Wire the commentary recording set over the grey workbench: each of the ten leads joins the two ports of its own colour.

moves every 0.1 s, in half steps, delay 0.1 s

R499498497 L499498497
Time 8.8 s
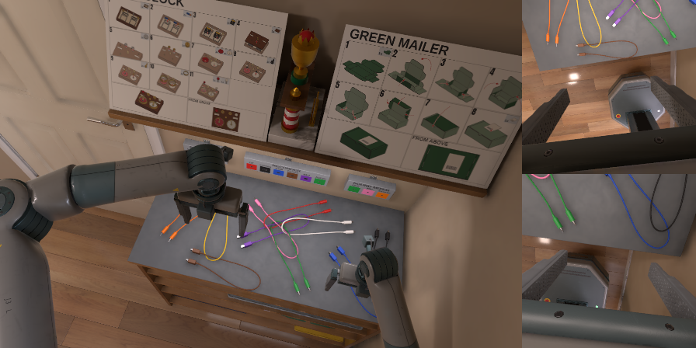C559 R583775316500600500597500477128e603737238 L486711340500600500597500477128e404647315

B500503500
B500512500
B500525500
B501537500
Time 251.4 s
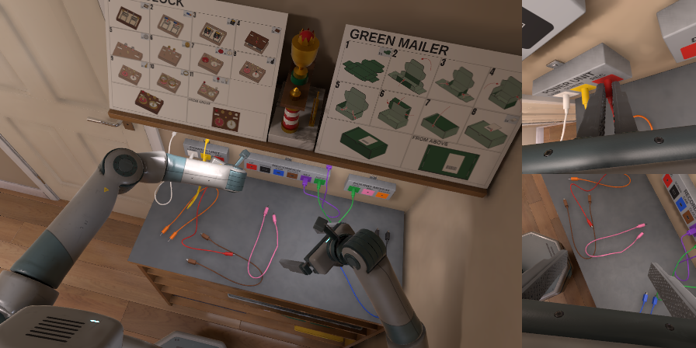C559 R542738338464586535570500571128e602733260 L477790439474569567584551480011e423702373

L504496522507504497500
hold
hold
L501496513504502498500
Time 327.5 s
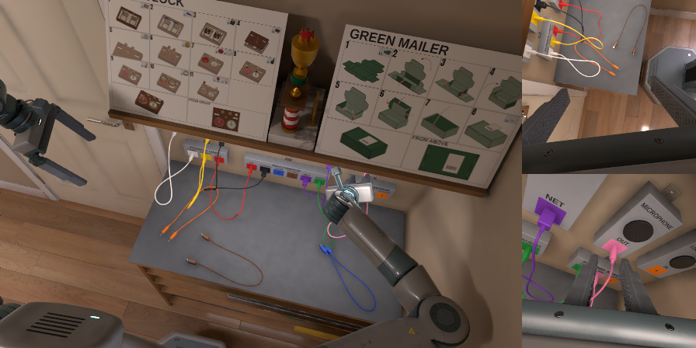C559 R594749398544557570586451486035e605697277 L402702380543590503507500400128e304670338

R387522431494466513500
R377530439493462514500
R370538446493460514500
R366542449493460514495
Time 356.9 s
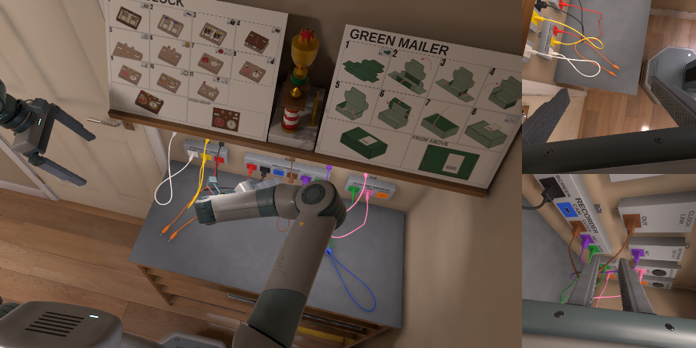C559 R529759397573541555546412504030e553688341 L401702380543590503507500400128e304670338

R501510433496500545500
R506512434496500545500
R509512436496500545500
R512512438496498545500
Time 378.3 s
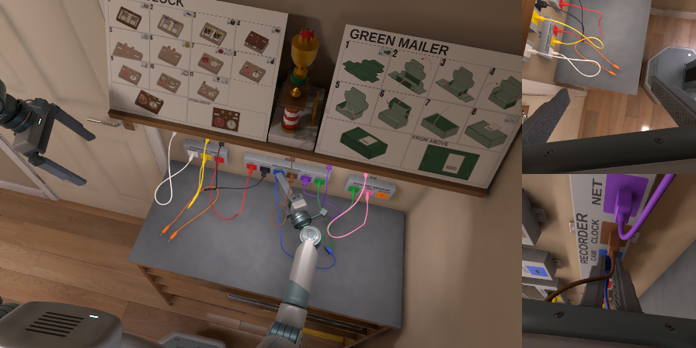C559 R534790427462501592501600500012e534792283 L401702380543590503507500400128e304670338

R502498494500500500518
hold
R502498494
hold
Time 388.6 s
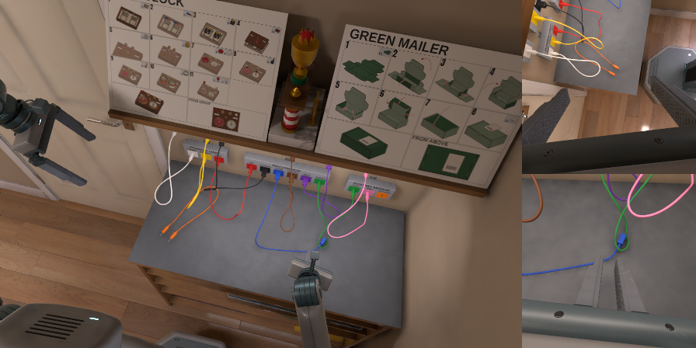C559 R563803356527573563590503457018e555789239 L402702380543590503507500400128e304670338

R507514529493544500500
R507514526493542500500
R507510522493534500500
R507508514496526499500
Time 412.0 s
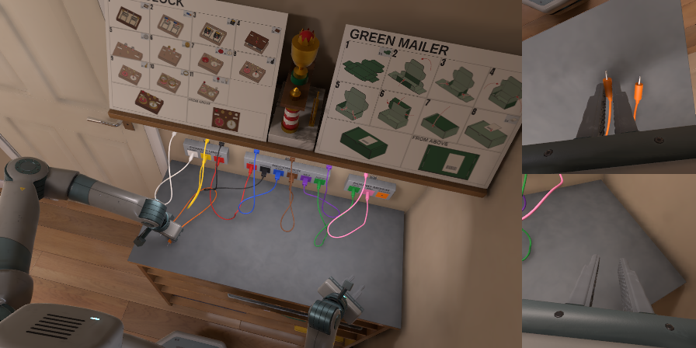C559 R596796329557564551567500426030e540794222 L438816371504599510408500538011e357719374

L508490460497454501500
L512492460497454501500
L518494459497454501500
L522496460497454501500e534520503
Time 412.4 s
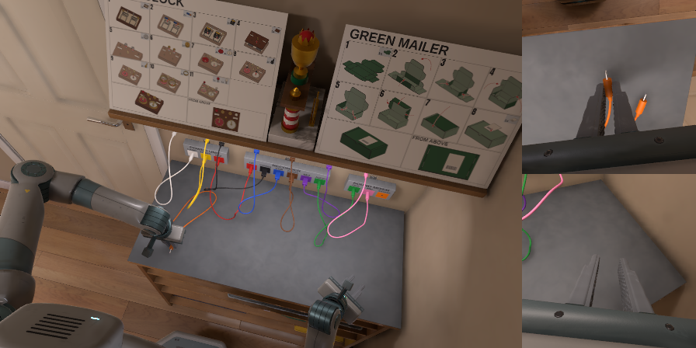C559 R596796329557564551567500426030e540794222 L441814365501600510401500511011e360722374

L525498459496454499500
L527496460496454499500
L527496460494454498500
L531498461494454498500
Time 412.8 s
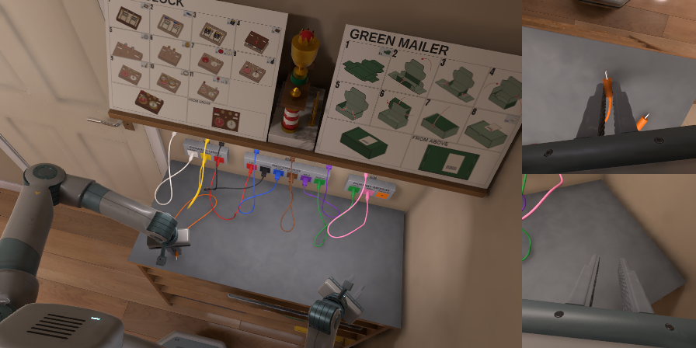C559 R596796329557564551567500426030e540794222 L446814357499600506402500480011e366727374

L533498465492454497500
L543498468492454497500
L548498472492456494500
L556498475490456493500
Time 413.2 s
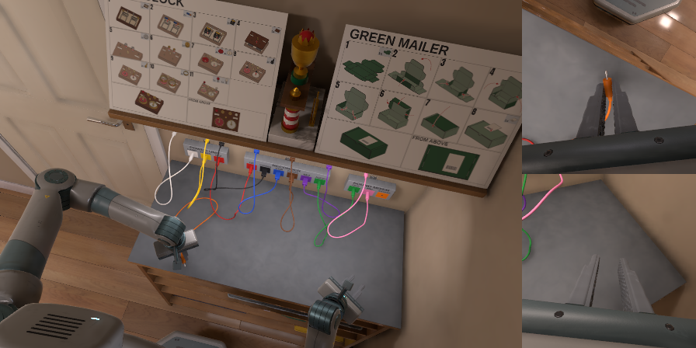C559 R596796329557564551567500426030e540794222 L453814352500600502410501457011e372732373

L559498477491456492500
L562498476491454492500
L562498476491454492500
L564498476489456491500
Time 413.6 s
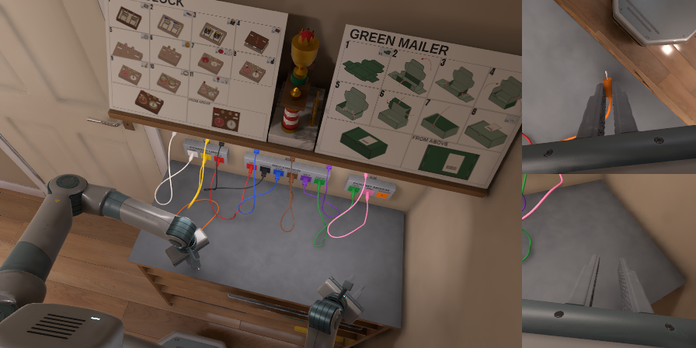C559 R596796329557564551567500426030e540794222 L463814348504600497425501434011e379738372

L566498477491456489500
L573498477490458486500
L578498477491458484500
L582498478492458483500
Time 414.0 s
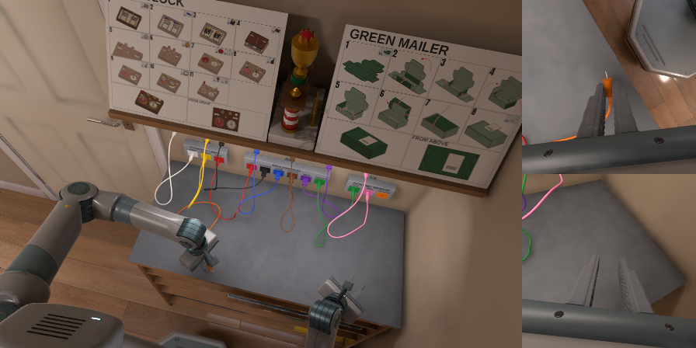C559 R596796329557564551567500426030e540794222 L478814344514599492448501415011e385744369

L584498479492456483500
L587496479492456483500
L585496480493458481500e543536476
L584496482495458482500e543534476
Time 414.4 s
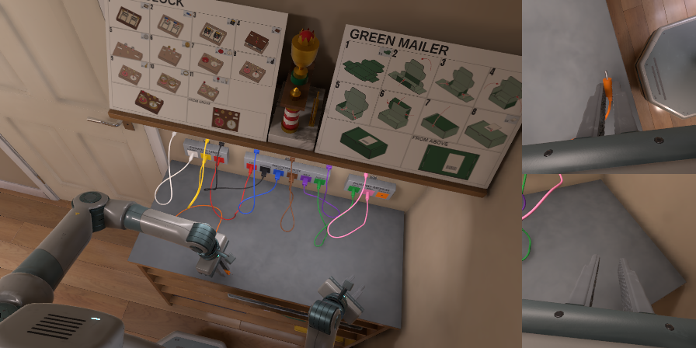C559 R596796329557564551567500426030e540794222 L491814341524597493469501405011e392751365

L582498485495458482500
L580498489498456482500
L577500494499456483500
L576500498501456481500
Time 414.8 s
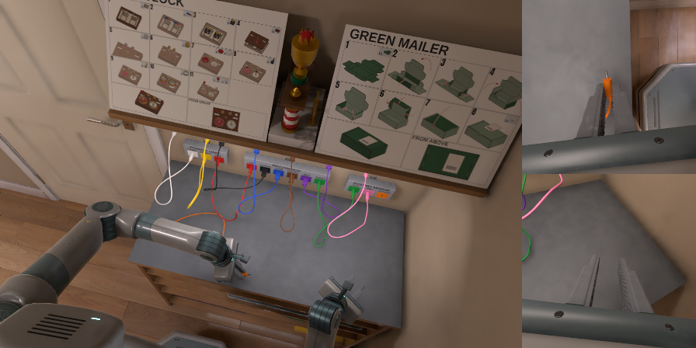C559 R596796329557564551567500426030e540794222 L508814339536593500498501400011e400757360

L577502501501456484500
L579504507501456484500
L584504515503456488500
L583508524502458489500
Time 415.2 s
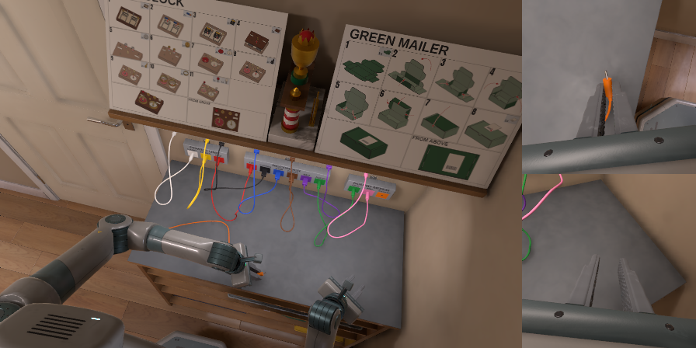C559 R596796329557564551567500426030e540794222 L520815340542590509522500402011e409764352

L579510526503460492500
L570512528503466495500
L561512527502474497500
L550512526502482497500
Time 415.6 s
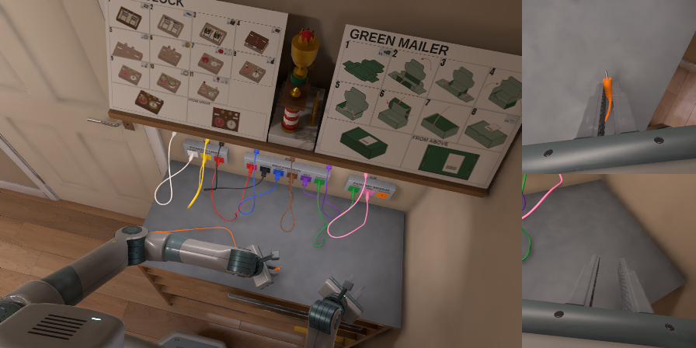C559 R596796329557564551567500426030e540794222 L534817345542589519542500409011e422766345

L541510525501486498500e542490487
L531508518
L521504512500494500500
L510502507
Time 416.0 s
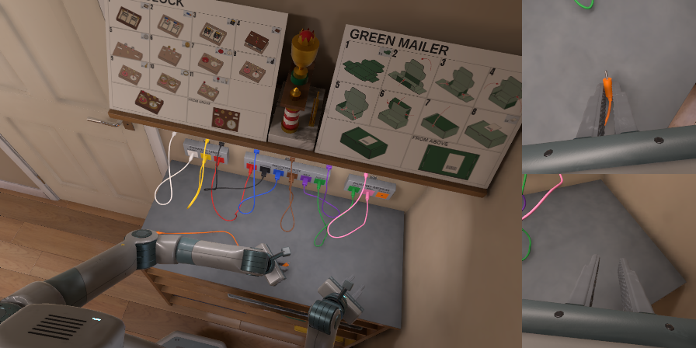C559 R596796329557564551567500426030e540794223 L540819349541588522548500412011e428765343

hold
L500498500501500498500
hold
hold
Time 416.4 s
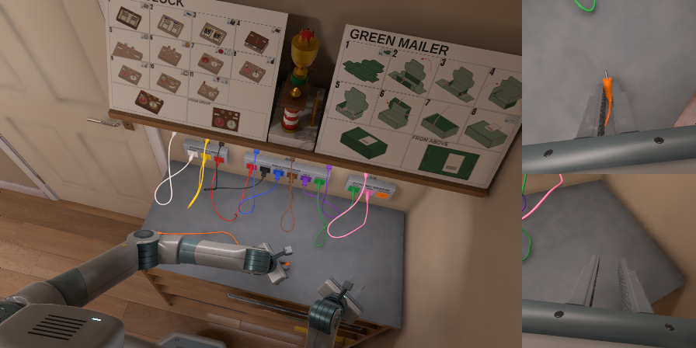C559 R596796329557564551567500426030e540794223 L541819349541588523548500413011e429765343

R498498499500500500504 L498500499500500500517
hold
hold
L498498499
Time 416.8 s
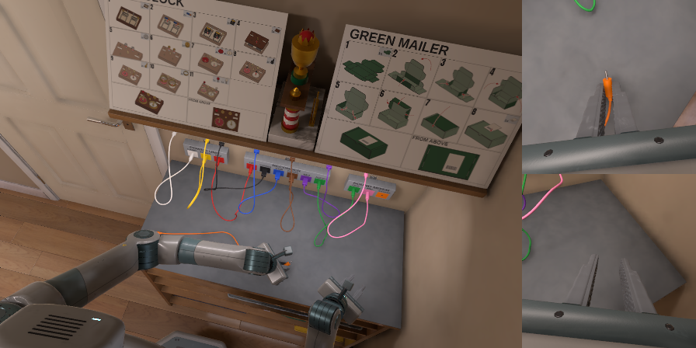C559 R596796329557564551567500426034e540794223 L541819349541588523549500413020e429765343

hold
hold
L497492498
L497468498
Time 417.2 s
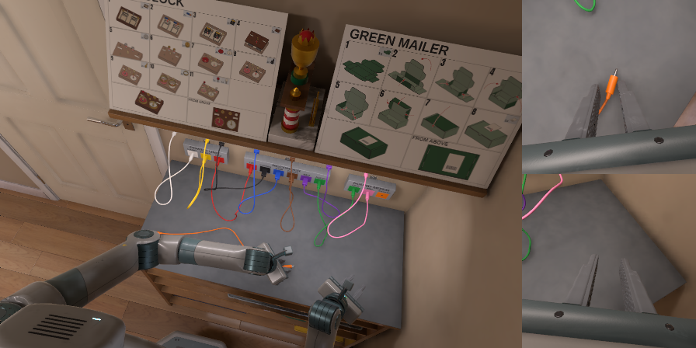C559 R596796329557564551567500426034e540794223 L540819349541588523548500413028e429765343

L497440498
L486418493501502498500
L470412487
L442414485502504497500
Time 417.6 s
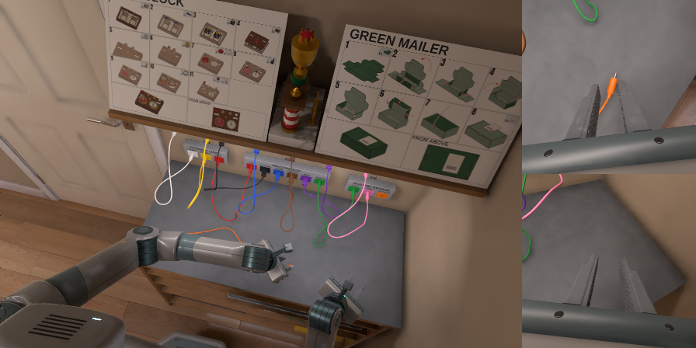C559 R596797329557564551567500426034e540794223 L539807348542588523548500412028e428762346

L418420486502506494500e432490541
L397426496503508492500e409492545
L387430506503508492500e397490546
L383432516502508494500e392488546
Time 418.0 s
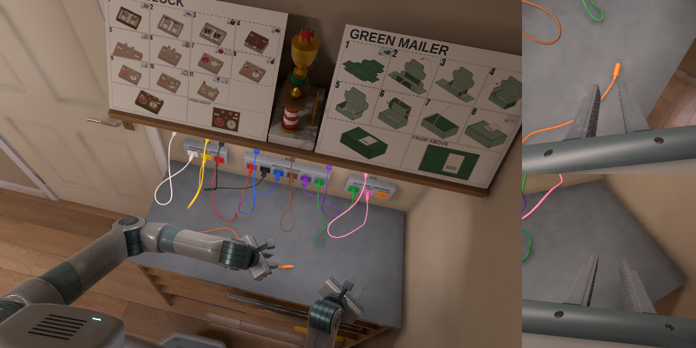C559 R596796329557564551567500426034e540794222 L523794347546586522544500410028e413760354

R493498496500502500500 L383434523502508494540e387482542
R465496488498510503500 L385434529502508494540e384478540
R428494481493520507500 L384434533503508492540e378472534
R395494485490530508500 L383434535503508492540
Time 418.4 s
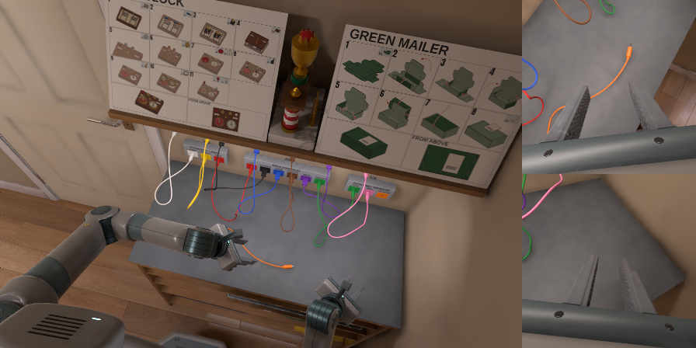C559 R591796328558566548563500423034e536796225 L503783352551583521540499408070e393757361

R381494495488534507500 L383434537503508492540
R374498509491534503500 L385436539502508494528
R374500519493532503500e370530608 L387436540502508494500
R373504528497530498500e326522602 L388436541502508494500
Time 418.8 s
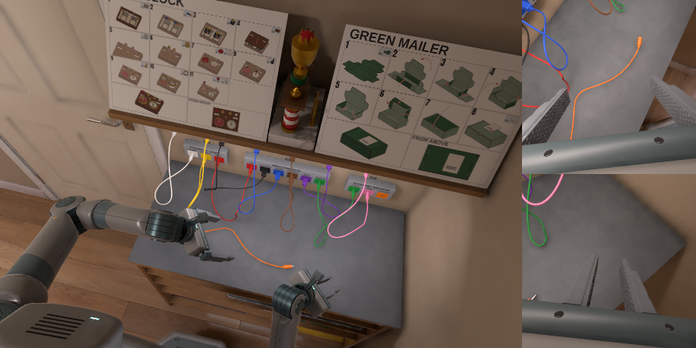C559 R571796329564570532547497412034e518802242 L483771359556581520535499406128e370750364

R376508535498530496500e307508590 L387436542503508492500
R378514541500528493500 L386436544503508492500
R388520548505526489500e385488543 L388436545503508492500
R405534552509524487500e443492524 L392436546503508492500
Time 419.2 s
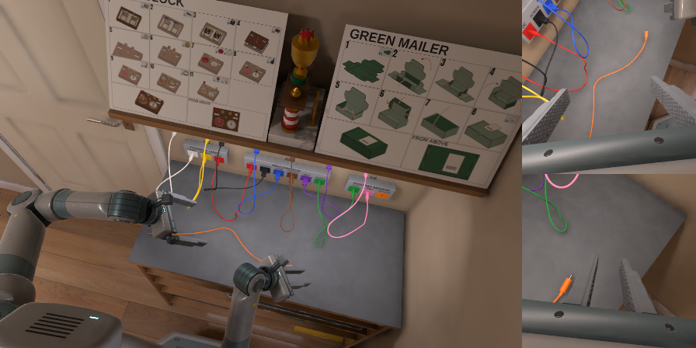C559 R549799336571568520531496405034e489803255 L463760367561577518531499405128e346741362

R427544552512520486500e485498519 L396438548503508492500
R452544543509516489500e502500516 L396438551503508492500
R474538531507510493500 L395438552503506492500
R489522517 L396436555503506492500
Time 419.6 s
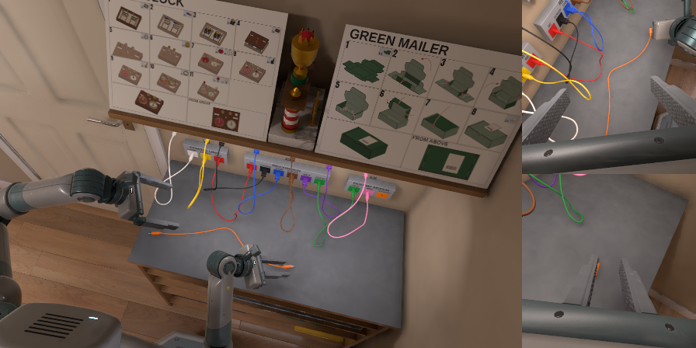C559 R539807345578560515519499402034e487802257 L442748377566574516526499403128e323731353

R497510505503502499500 L397436556504508493500
L401438561504508493500
L405440566503508492500
L413444572502506494500
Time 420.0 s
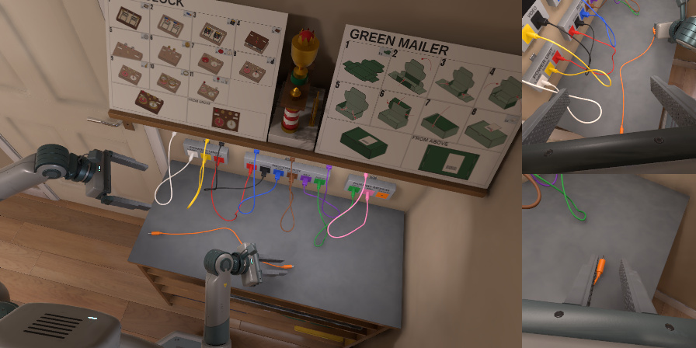C559 R538807345578560515519500402034e486802258 L426739387569571515521499402128e309722344

L425450575502506494500
L446462563503506495500
L466474547
L483486525
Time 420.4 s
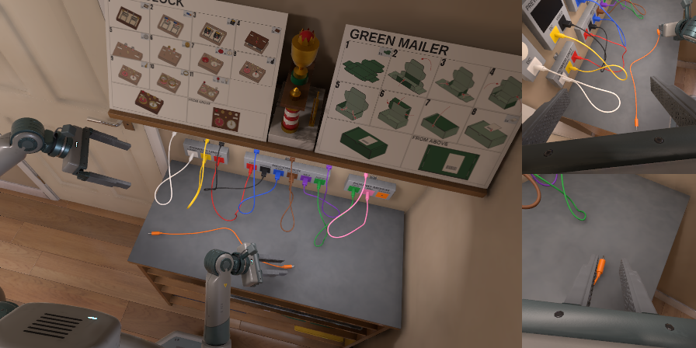C559 R538807345578560515519500402034e486802257 L415732398572568512517500401128e306719342

hold
hold
hold
hold
hold
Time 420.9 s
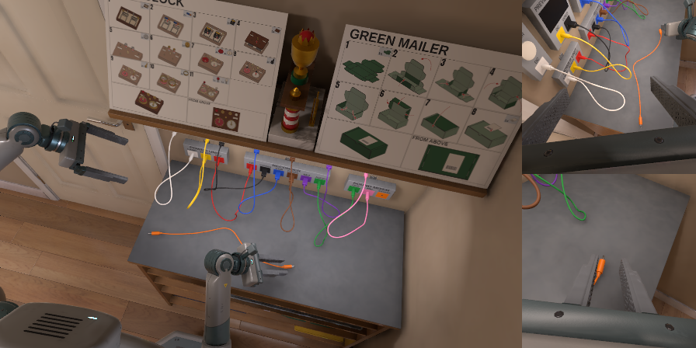C559 R538807345578560515519500402034e486802257 L414731400572568513517500402128e306719342

R503500499 L504498498
L505498496
R504500498
hold
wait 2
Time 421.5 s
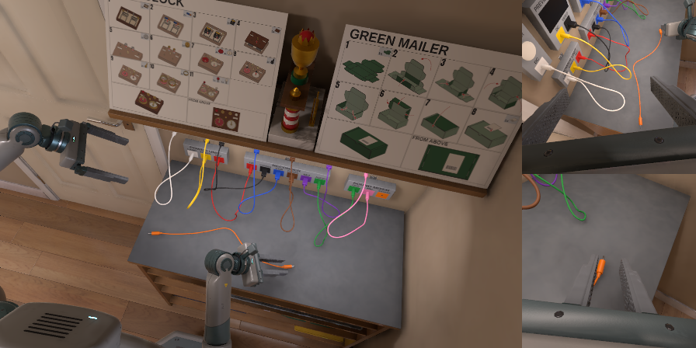C559 R539807345578560515519500402034e486802257 L415731400572568513518500402128e306719342

R512508511500510500496
R524520521500520500500e516496552
R529532524501524498500e518496556
R524540518501518498500e518496538 L503500499
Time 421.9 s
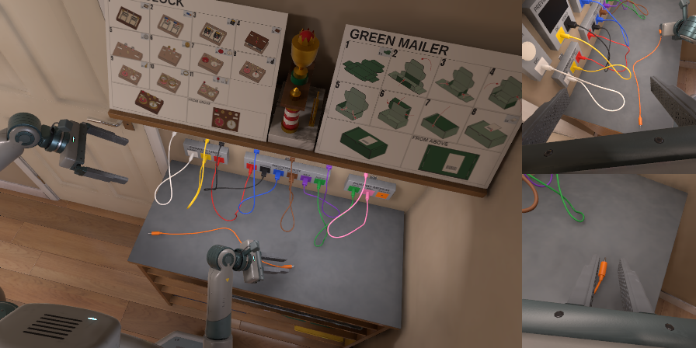C559 R542810348580560508510500401030e488802264 L415732400572568513518500402128e306719342

R514542507500510500500
R509538501
R505530496
R504522498
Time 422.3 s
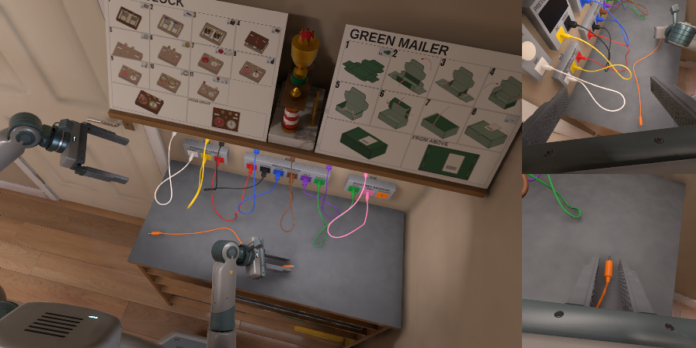C559 R544817349580560504505500400030e489801265 L415732400572568513517500402128e306719342

R501514498
hold
hold
R501500498
R501500498500500500470
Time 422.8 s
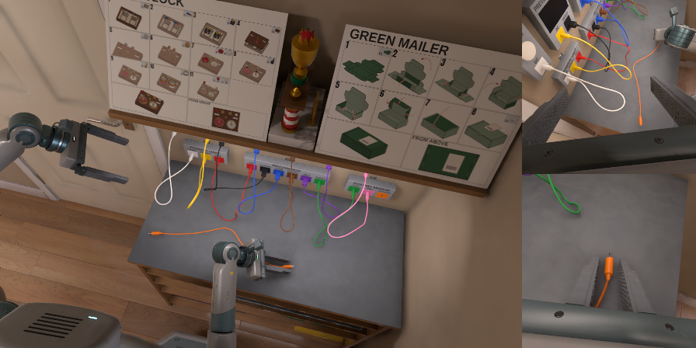C559 R544819349580560504506500400030e489802264 L415732400572568513517500402128e306719342

hold
hold
hold
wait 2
R505478496499498502500
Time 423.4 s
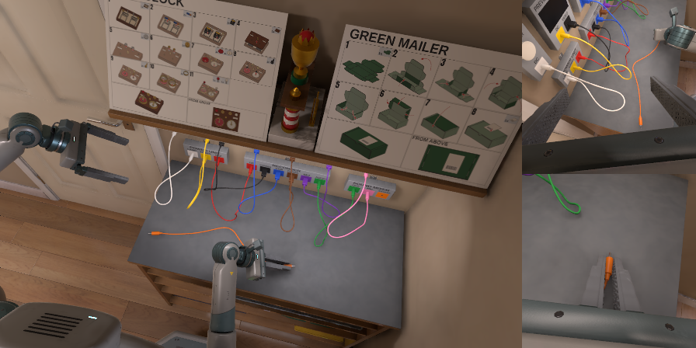C559 R544819349580559504506500400011e489802264 L415732400572568513518500402128e306719342

R513454494499494502500
R536438490500488500500
R559440484500480500500e534506477
R589450478500470500500e550510454
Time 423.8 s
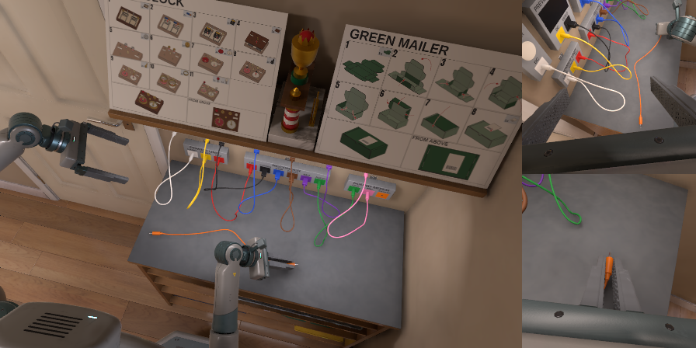C559 R548811348579560509512499401011e492802263 L415732400572568513517500402128e306719342

R610458475500462500500
R621462478500456500500
R625462483500454500500
R625462490500454500500e651488430
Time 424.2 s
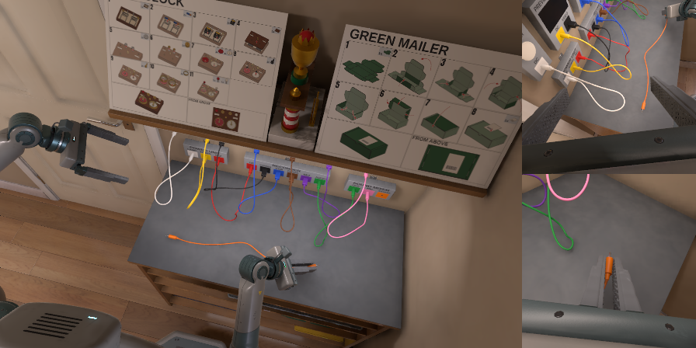C559 R568804345574561528536499407011e509803251 L415732400572568513517500402128e306719342

R624462499500454500500e660476434
R623462508500454500500e663462441
R622462519502454501500e658450447
R619464531501454503500
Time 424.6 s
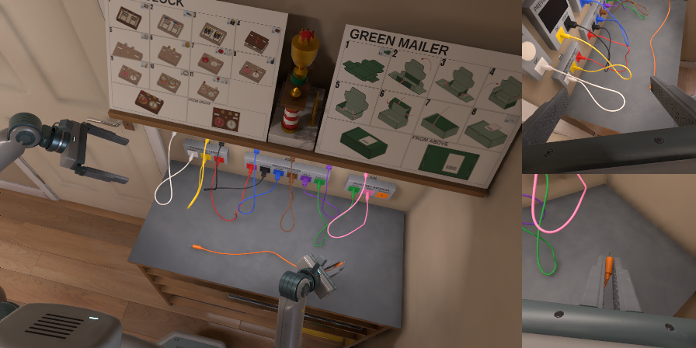C559 R590798346564561547560499420011e536798240 L415732400572568513517500402128e306719342

R614466545501454503500
R606468561499454502500
R596472576500454500500
R586476591502454501500
